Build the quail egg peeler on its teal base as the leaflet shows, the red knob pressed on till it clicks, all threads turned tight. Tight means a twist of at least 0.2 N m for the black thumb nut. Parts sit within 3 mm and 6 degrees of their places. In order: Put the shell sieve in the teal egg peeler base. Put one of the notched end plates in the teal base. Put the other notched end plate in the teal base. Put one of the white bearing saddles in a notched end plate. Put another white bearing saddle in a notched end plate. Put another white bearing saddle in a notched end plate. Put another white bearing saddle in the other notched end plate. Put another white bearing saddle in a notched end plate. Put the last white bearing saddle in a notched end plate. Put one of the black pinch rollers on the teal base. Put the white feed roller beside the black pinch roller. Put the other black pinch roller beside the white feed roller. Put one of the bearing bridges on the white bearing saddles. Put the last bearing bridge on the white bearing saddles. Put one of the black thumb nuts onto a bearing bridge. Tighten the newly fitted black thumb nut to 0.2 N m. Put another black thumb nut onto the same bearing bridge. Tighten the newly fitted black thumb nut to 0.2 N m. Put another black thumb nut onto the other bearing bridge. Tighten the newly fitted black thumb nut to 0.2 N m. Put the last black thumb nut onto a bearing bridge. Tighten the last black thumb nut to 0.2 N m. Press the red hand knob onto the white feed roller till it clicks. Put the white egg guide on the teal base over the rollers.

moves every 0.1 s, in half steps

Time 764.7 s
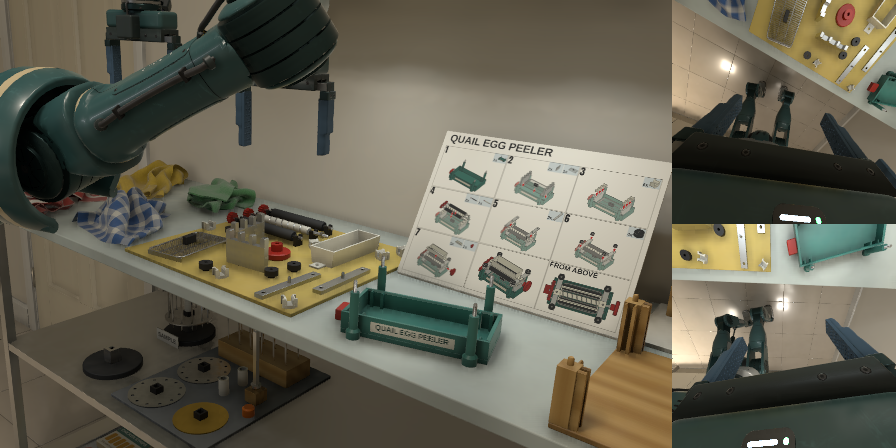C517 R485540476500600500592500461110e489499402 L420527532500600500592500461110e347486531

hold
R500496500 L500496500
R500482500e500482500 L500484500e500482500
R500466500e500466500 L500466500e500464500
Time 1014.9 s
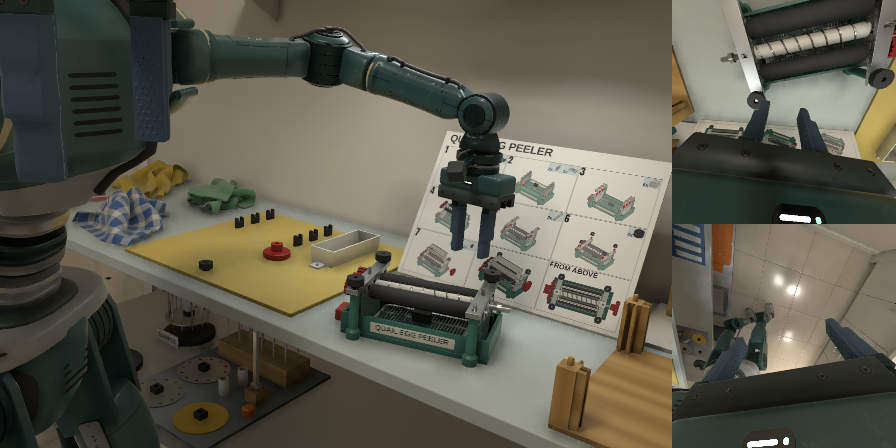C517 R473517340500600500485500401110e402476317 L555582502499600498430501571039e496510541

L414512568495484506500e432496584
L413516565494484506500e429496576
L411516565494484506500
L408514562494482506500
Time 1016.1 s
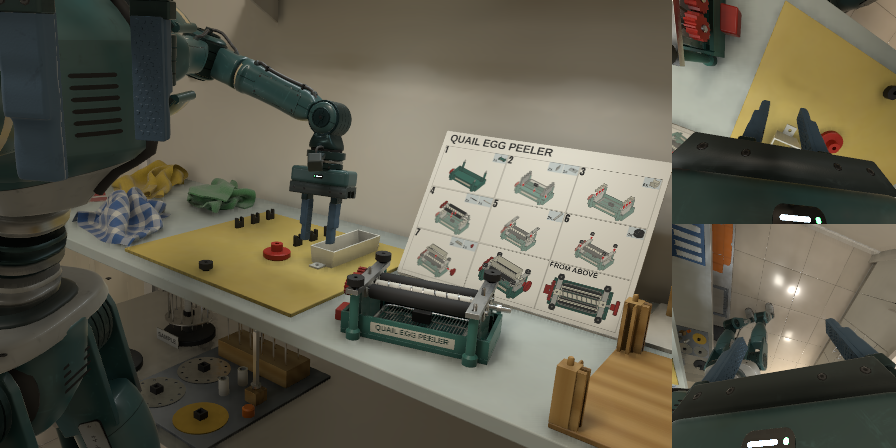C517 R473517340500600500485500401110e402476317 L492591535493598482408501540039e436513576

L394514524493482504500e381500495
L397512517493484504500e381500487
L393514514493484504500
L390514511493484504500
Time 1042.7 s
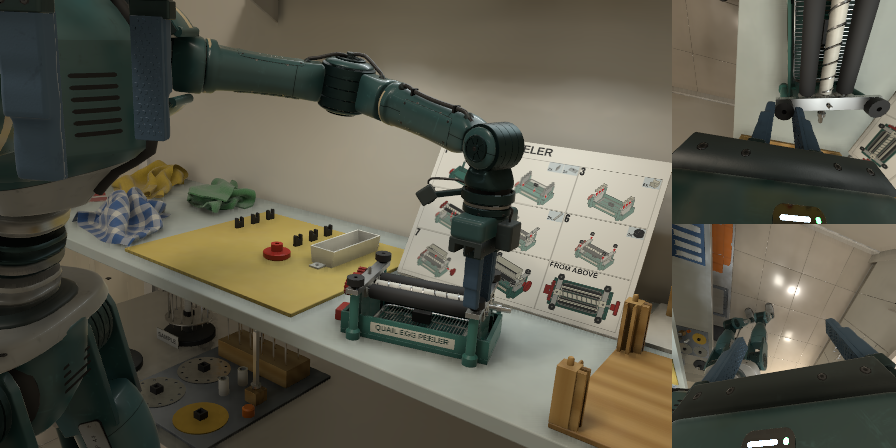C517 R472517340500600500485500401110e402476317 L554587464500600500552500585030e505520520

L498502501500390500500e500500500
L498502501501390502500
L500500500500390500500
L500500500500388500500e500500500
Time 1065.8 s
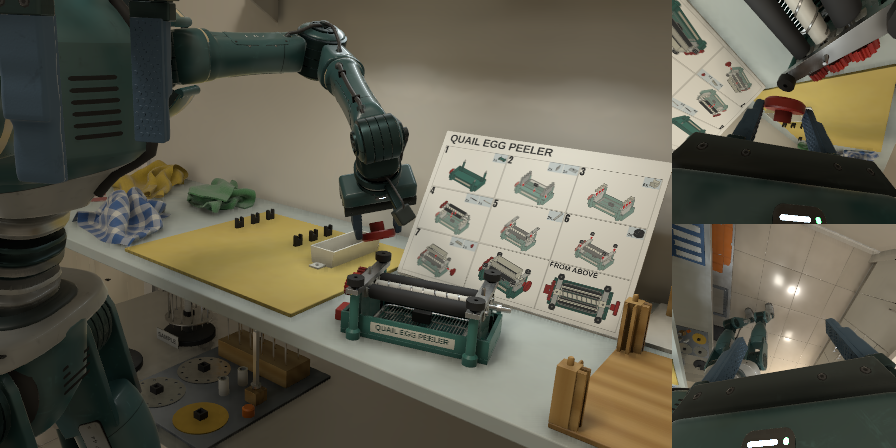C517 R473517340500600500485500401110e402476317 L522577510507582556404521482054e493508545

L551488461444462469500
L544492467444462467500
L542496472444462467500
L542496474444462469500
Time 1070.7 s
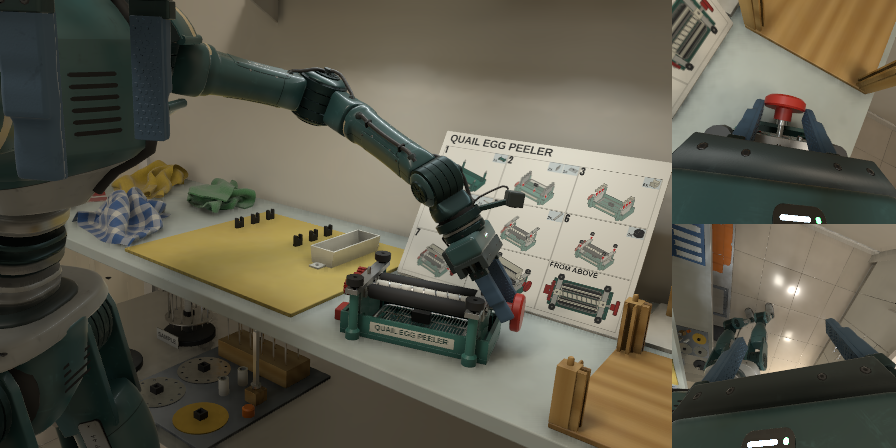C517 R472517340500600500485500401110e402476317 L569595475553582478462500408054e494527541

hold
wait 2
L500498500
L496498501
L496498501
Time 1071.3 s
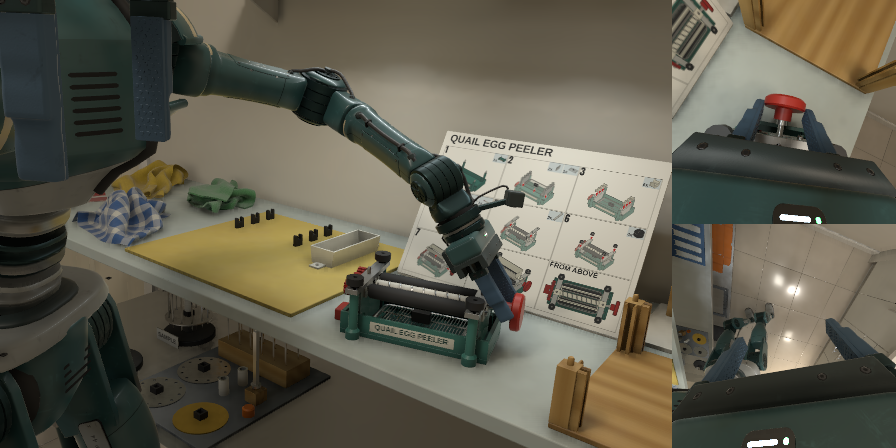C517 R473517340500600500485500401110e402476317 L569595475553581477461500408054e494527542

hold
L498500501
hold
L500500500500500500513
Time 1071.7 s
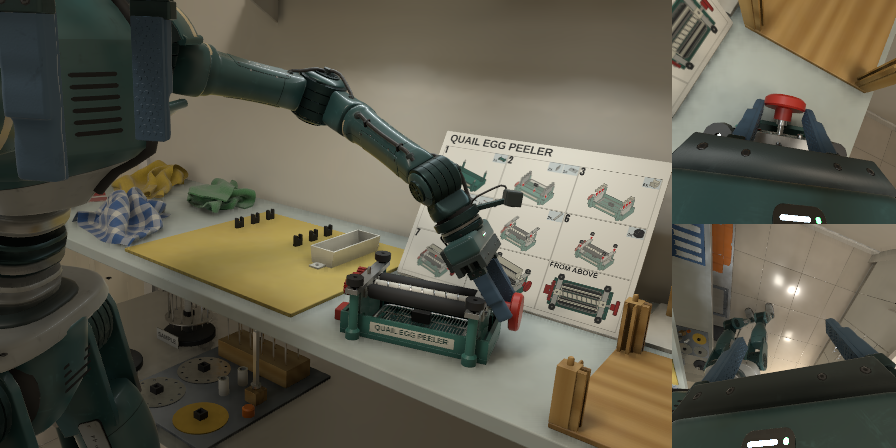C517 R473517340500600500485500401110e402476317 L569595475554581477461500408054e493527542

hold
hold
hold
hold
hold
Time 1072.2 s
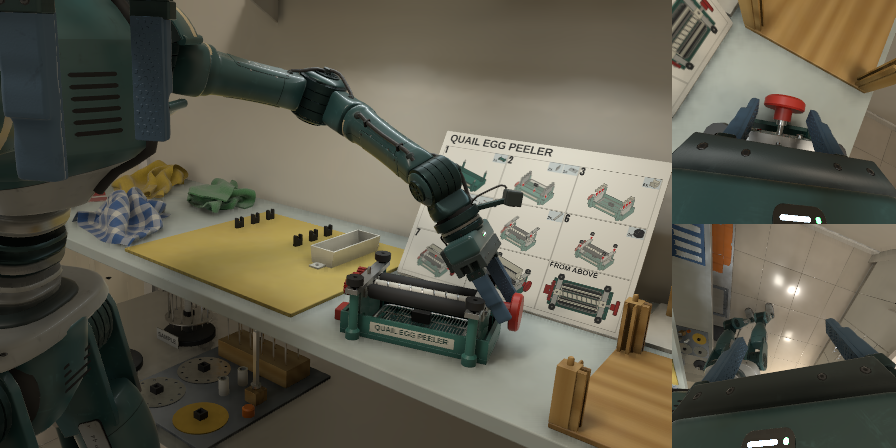C517 R473517340500600500485500401110e402476317 L569594475554581477461500408067e493527542

L499476503500500500508
L497450505500498500500
L493430517501490504500
L482430537501480510500e489460524
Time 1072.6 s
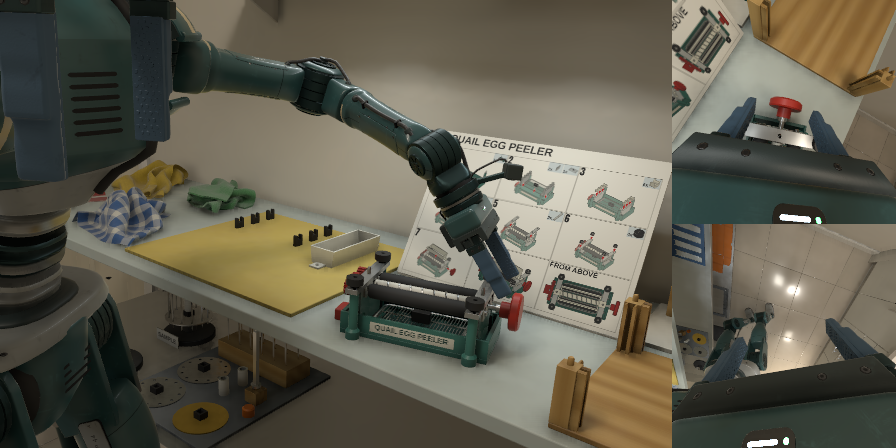C517 R473517340500600500485500401110e402476317 L567583478553582480466499406075e492523544

L470460566501468516500e480468531
L456498589503456522500e475482533
L449518598503450524500
L444520597503452524500
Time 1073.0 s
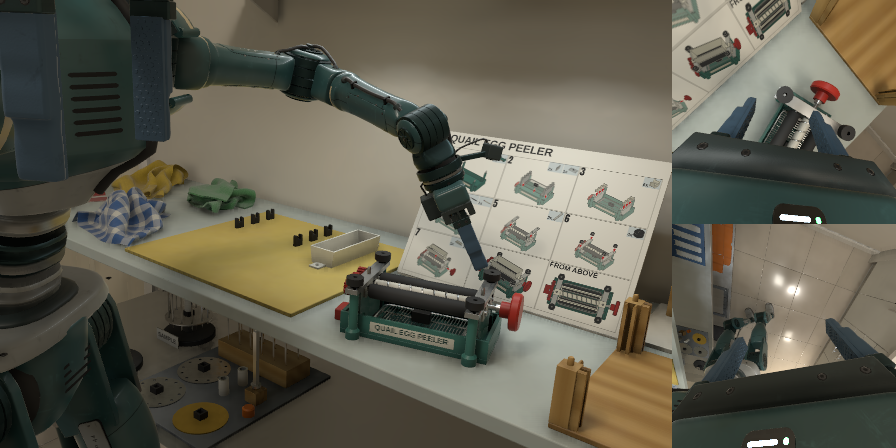C517 R473517340500600500485500401110e402476317 L558582496543590497498498400075e487518552

L441516594502460520500
L437508593501466518500
L434498590500472515500
L434494585499478511500
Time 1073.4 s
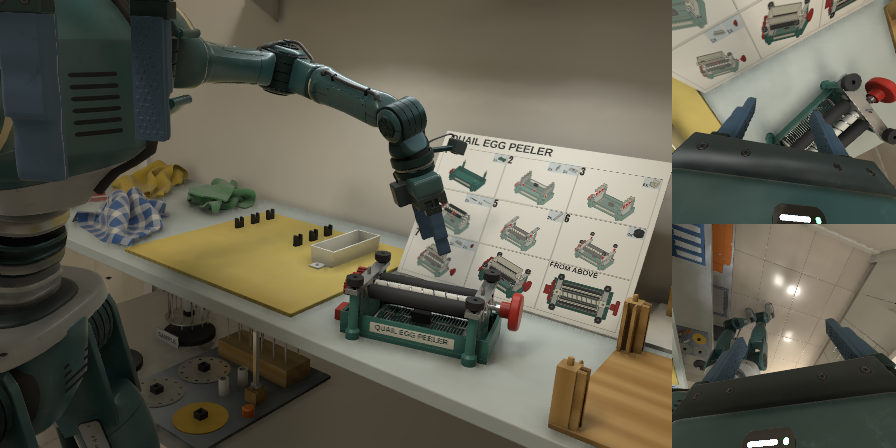C517 R473517340500600500485500401110e402476317 L544583516532595507522500402075e475517562

L436498585497478511500
L439506586495474512500
L441512587493470513500
L443516587491468513500
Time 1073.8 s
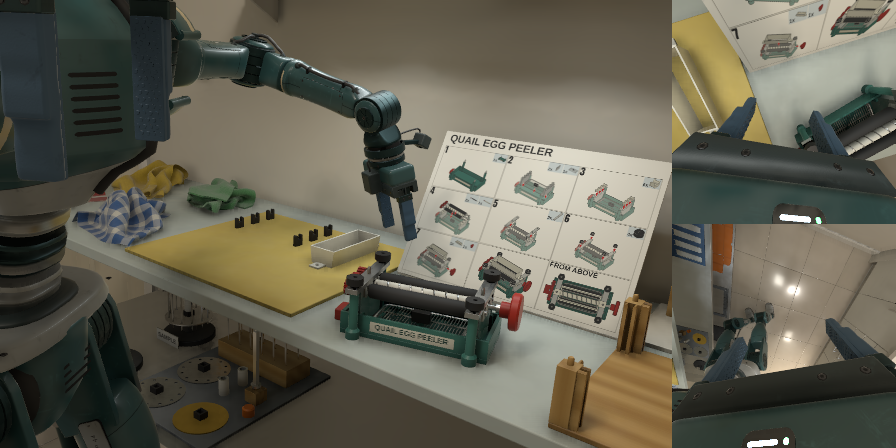C517 R473517340500600500485500401110e402476317 L530584534522597508541498409075e460515570

L444520591492466515500
L446524590492466515500
L448526589490466516500
L447524587490466516500
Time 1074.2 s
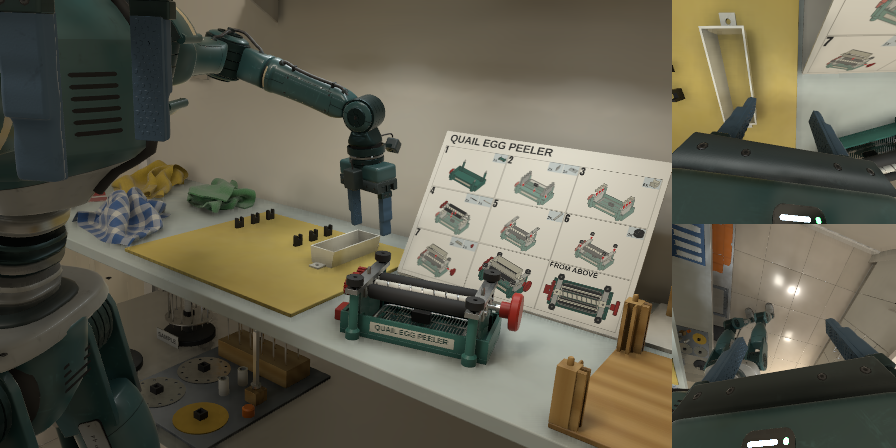C517 R473517340500600500485500401110e402476317 L518589554509599505563498423075e447513574

L447524587492466515500
L453524579493468513500
L467524556495476510500
L481522533497486505500
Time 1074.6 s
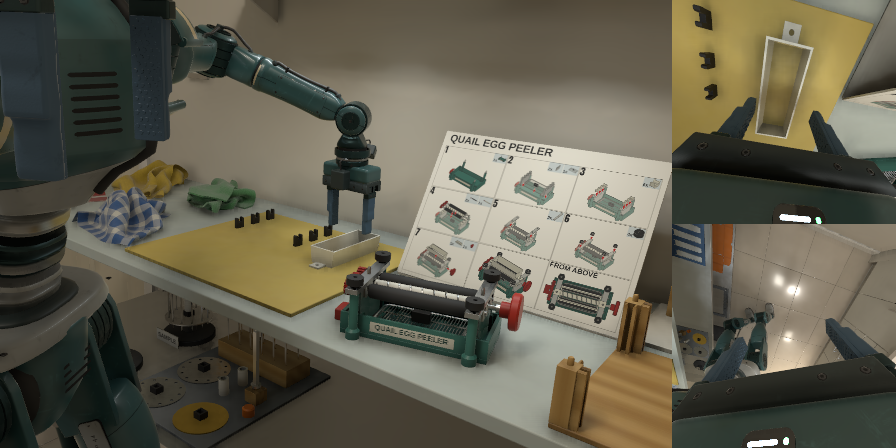C517 R472517340500600500485500401110e402476317 L510594567501600501577500437075e441511575

L491514513
hold
hold
hold
hold
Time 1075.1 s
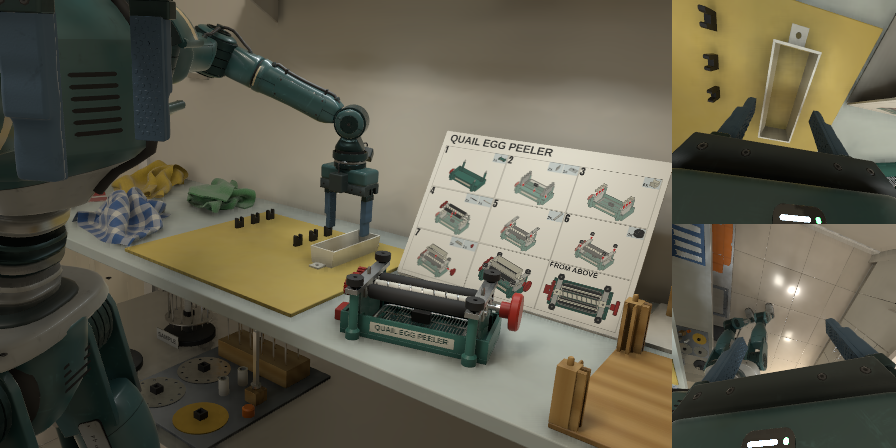C517 R473517340500600500485500401110e402476317 L509596569500600501579500438075e441511575

L501514502498500501500
L501526502
L501534502499502503500
L501532502
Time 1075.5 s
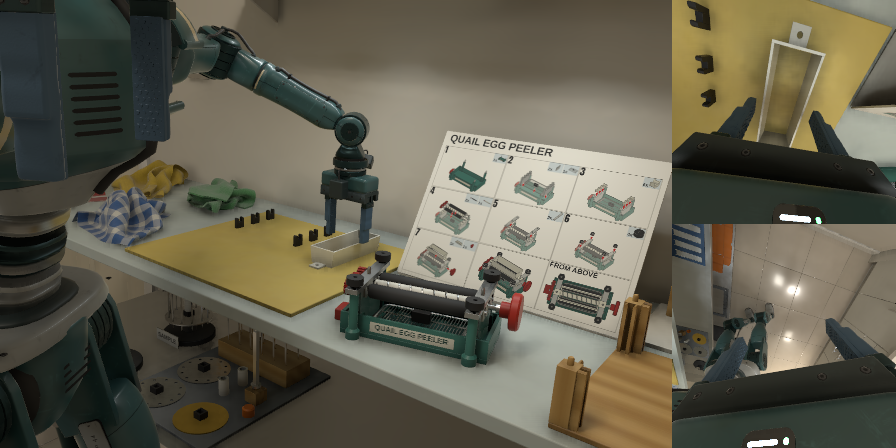C517 R473517340500600500485500401110e402476317 L509600569499600500578500438075e443512575

L500528500
L500520500
L499510498
L500504500
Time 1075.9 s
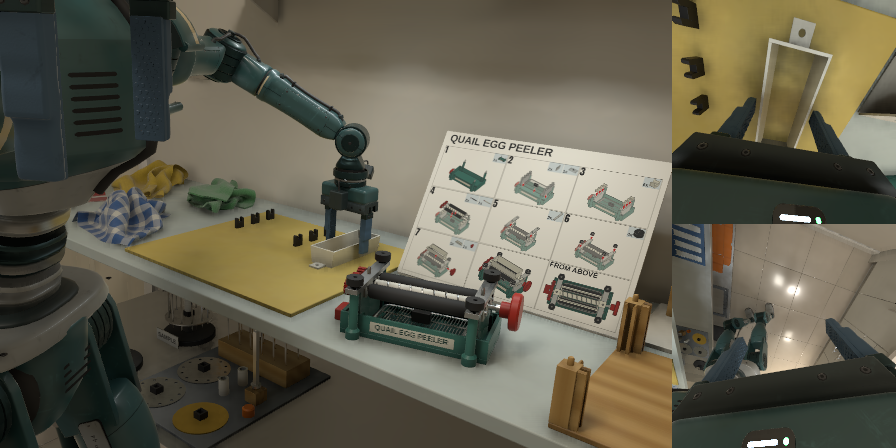C517 R473517340500600500485500401110e402476317 L509605569499600500578501438075e445513575

hold
hold
hold
L500498500499500498460
L500498500499500498460
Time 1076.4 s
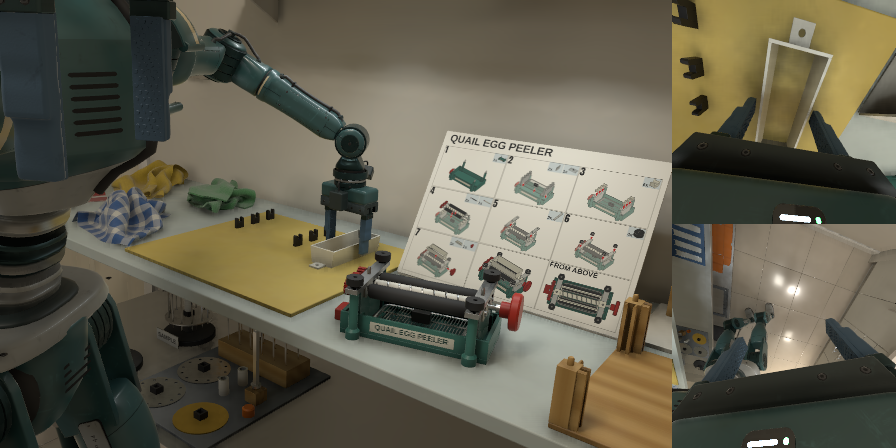C517 R473517340500600500485500401110e402476317 L509605569499600500578500438075e445513575

L500500500500500500460
L500500500500500500460
L500500500500500500490
L500500500500500500490
L500500500500500500490
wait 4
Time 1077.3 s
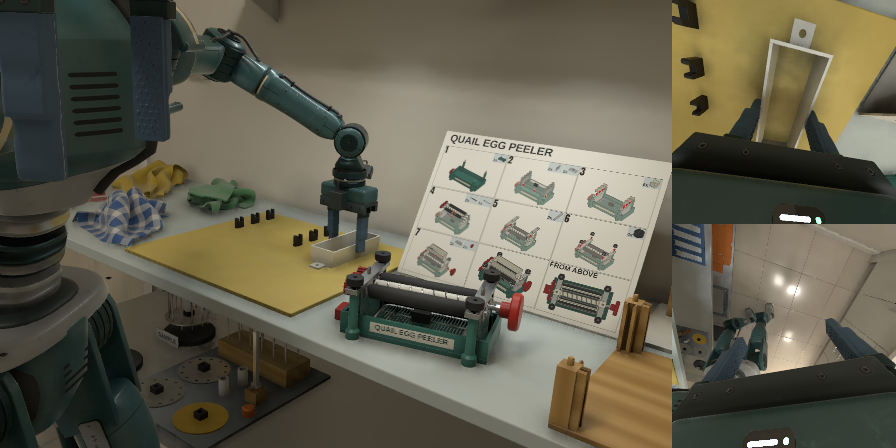C517 R473517340500600500485500401110e402476317 L509605569500600499578500438059e444513575

L499478490500504500500
L497454476500510500500
L494440447500520500500
L491436423501528502500
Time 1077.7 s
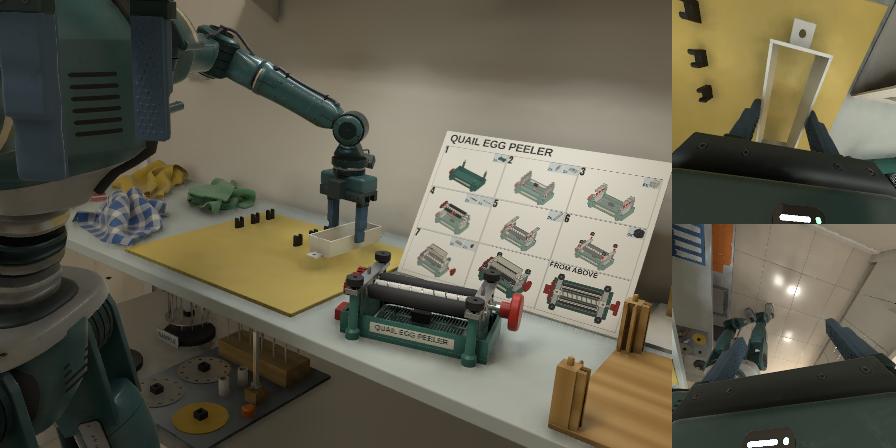C517 R473517340500600500485500401110e402476317 L508597563500600499573500431059e441511575

L492436413501534502500e490500503
L493436408498536501500e502504499
L496440407498538501500
L503444403500540500500
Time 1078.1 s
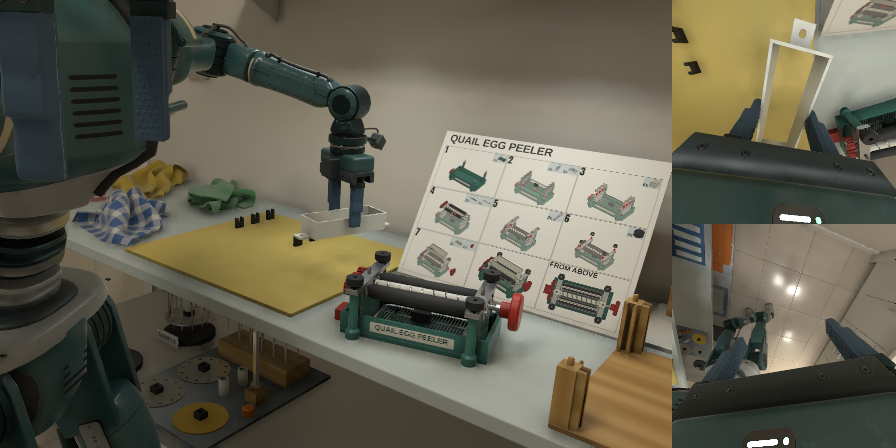C517 R472517340500600500485500401110e402476317 L507583544500600500552500415059e441511575

L513452400500542500500
L521458399498544501500e571506486
L529468399498546501500e587502477
L540478400500546500500e597502468
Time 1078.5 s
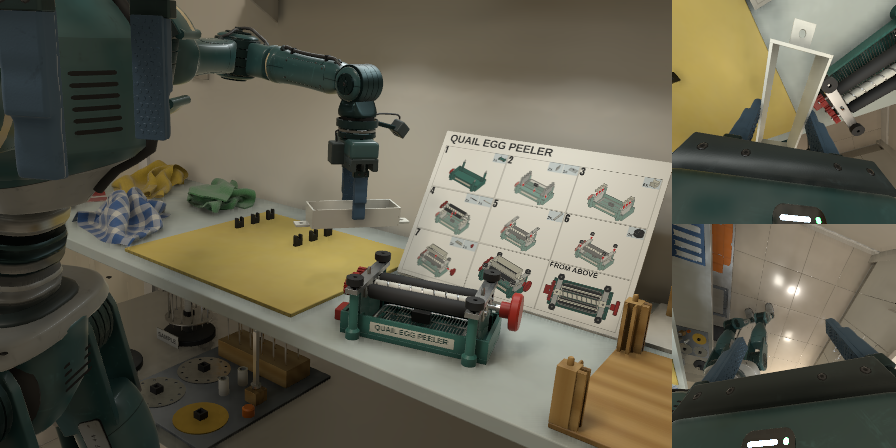C517 R473517340500600500485500401110e402475317 L511574522499600500521500402059e456512572

L551490402500546500500e602504456
L559500406500546500500
L566510410500544500500
L571518417499542498500
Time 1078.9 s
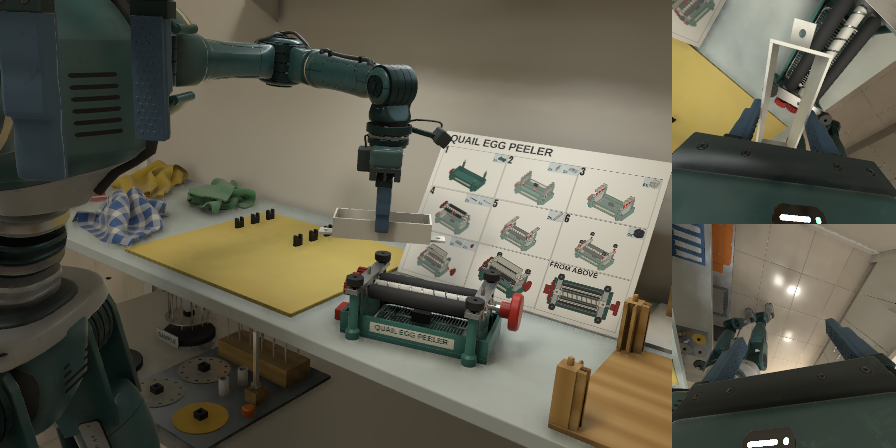C517 R473517340500600500485500401110e402476317 L524573502499600501487500401059e478514560

L571524426497540499500
L564526436497536499500
L542528460499522498500
L516528485499508498500
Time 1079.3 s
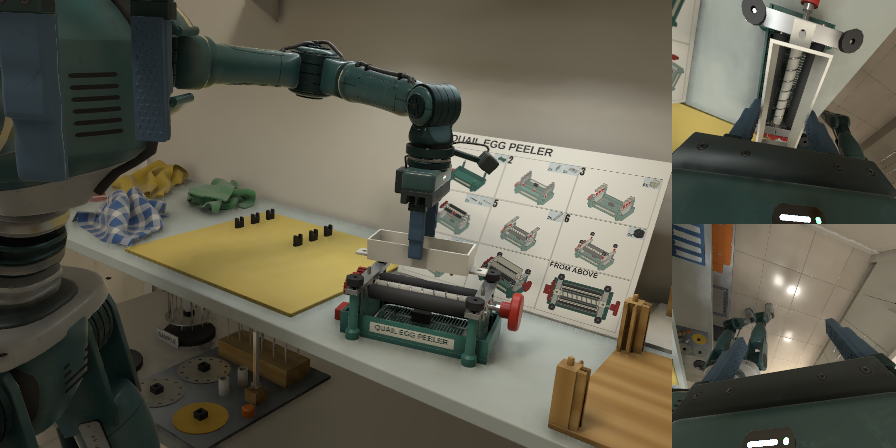C517 R473517340500600500485500401110e402476317 L537579488499600500462500407059e491517547

L504518499499502498500
L500506500
hold
hold
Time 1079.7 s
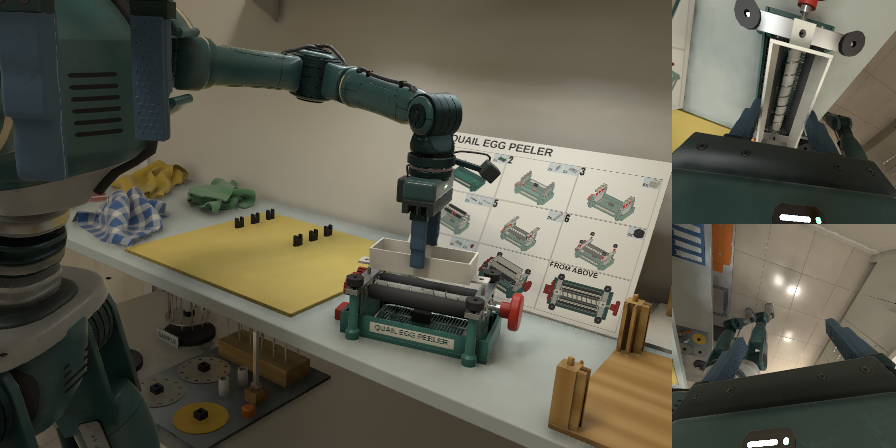C517 R473517340500600500485500401110e402476317 L537581488500600500461500408059e491518547

hold
L502502499
L505506496499500503500
L505508496
L502508499
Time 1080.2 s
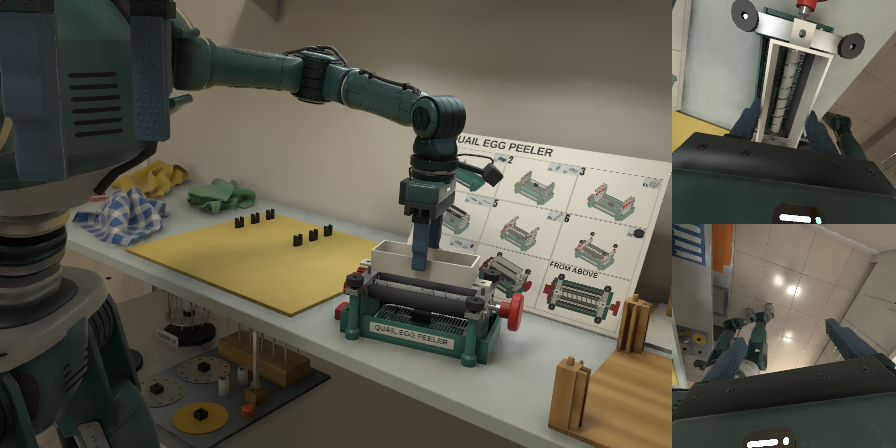C517 R473517340500600500485500401110e402476317 L538582487499600499461499408059e492519546

L501510502
L500514500
L500518500
L500518500
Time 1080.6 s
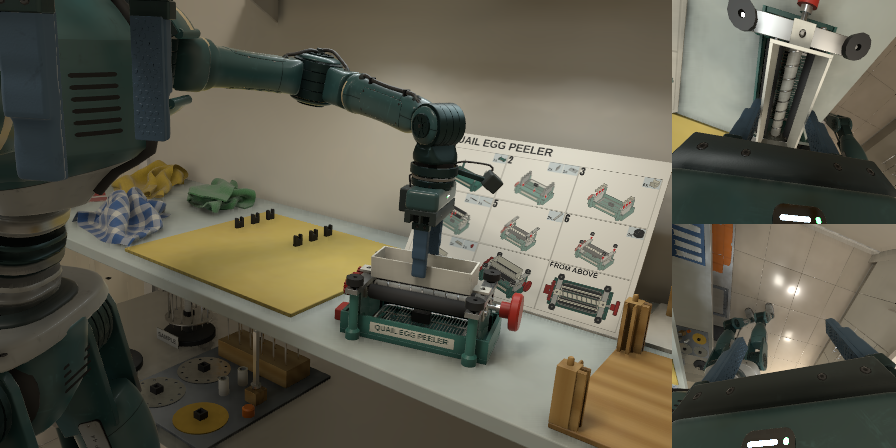C517 R473517340500600500485500401110e402476317 L538584488499600499461499408059e492520546

L500512500
hold
hold
L500504500500500500511
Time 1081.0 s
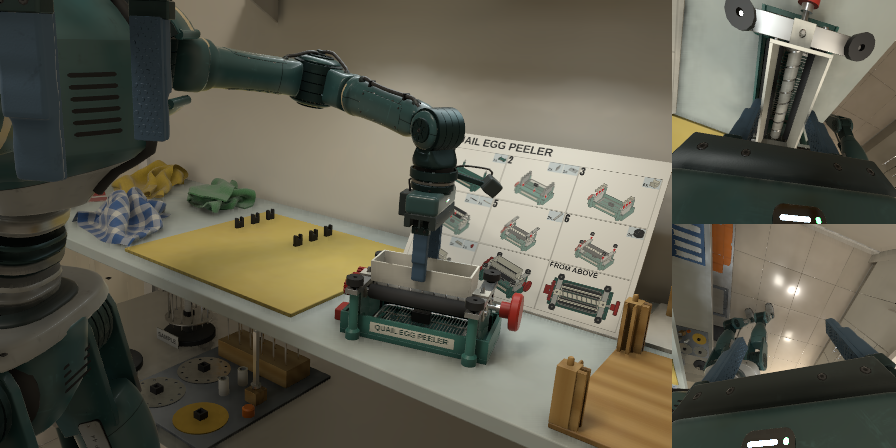C517 R472517340500600500485500401110e402476317 L538586488499600500461499408059e492520545

hold
hold
hold
hold
hold
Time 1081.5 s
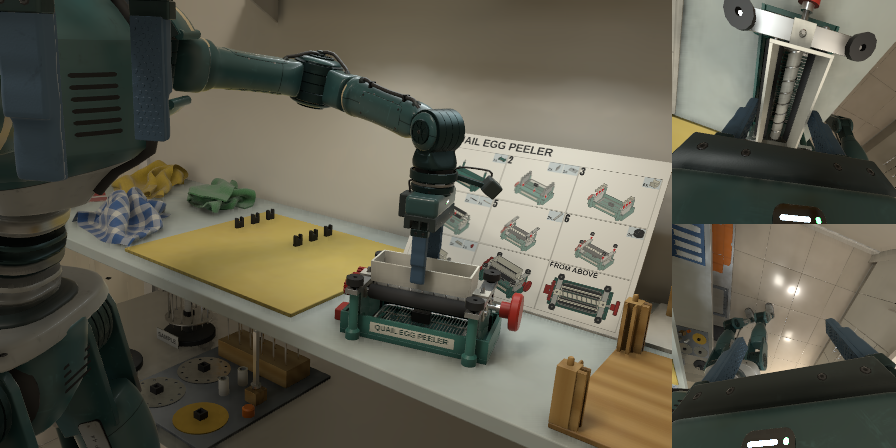C517 R472517340500600500485500401110e402476317 L538586488499600500461499408070e492521545

L500474500e499480504
L500446500
L500422500
L500416500
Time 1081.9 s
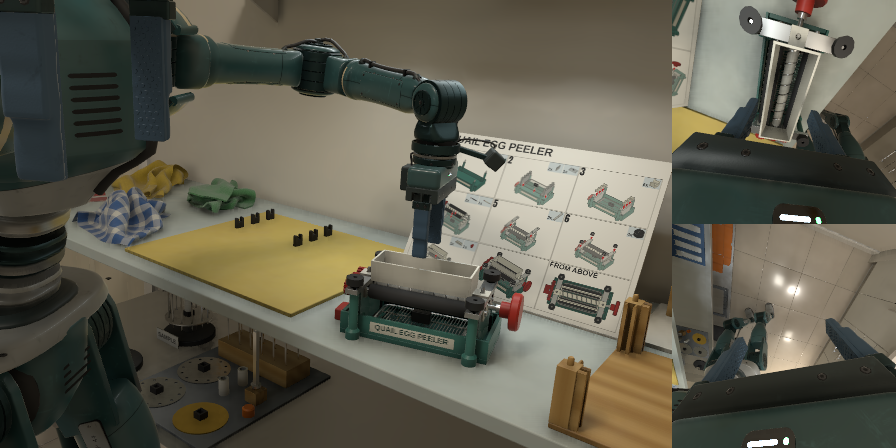C517 R472517340500600500485500401110e402476317 L538574488499600499461499408070e492516546

L500430500
L500454500
L500476500
hold
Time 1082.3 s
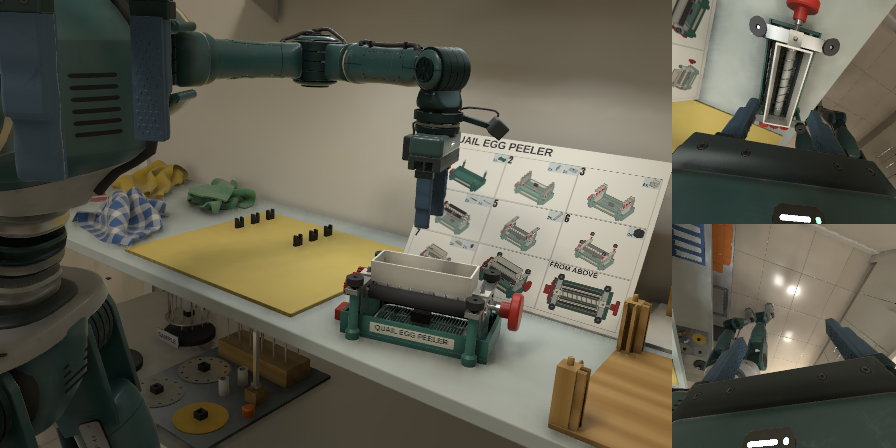C517 R473517340500600500485500401110e402476317 L538565488499600499461499408070e492512547

hold
hold
hold
hold
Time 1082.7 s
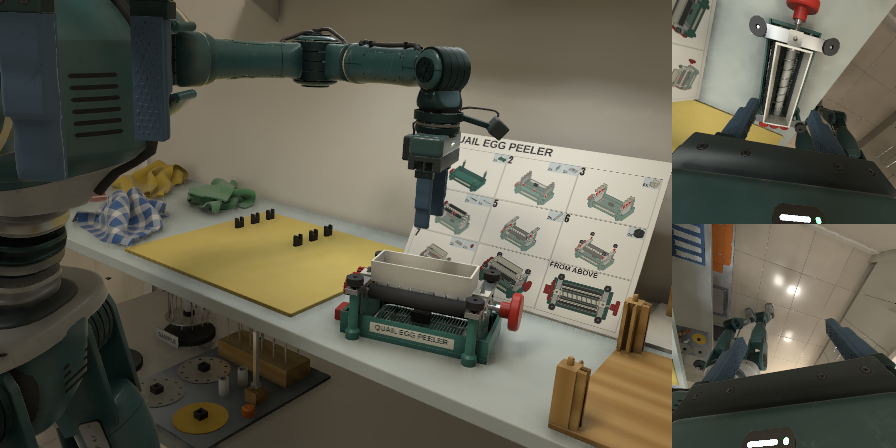C517 R473517340500600500485500401110e402476317 L538565488499600499461499408070e492512546

hold
hold
hold
hold
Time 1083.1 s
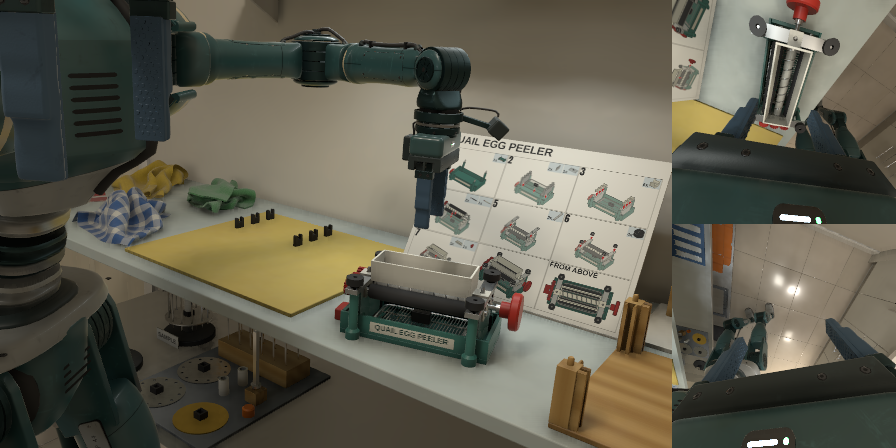C517 R473517340500600500485500401110e402476317 L538565488499600500461499408070e492512546

done
